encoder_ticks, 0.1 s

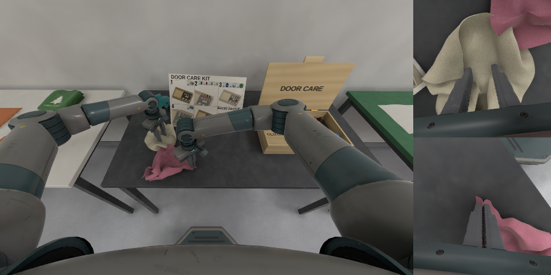R joints 72 7 -100 101 -109 82 -123, 473 73 26, -1 0 -100, -64 77 0, 3. L joints 70 38 -89 84 -105 77 -67, 655 259 14, 1 0 -100, -91 42 0, 36. Torso joints 764. Base. Head 0 52. Camera 131 2 682, 61 0 -79, 0 -100 0
2873,2129,912,3194,803,2980,645,3,2846,2480,1033,3005,852,2924,1285,36,764,0,0,2048,2048,2639

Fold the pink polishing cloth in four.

2873,2138,911,3206,802,2980,648,5,2844,2479,1033,3002,851,2920,1283,36,764,0,0,2048,2048,2639
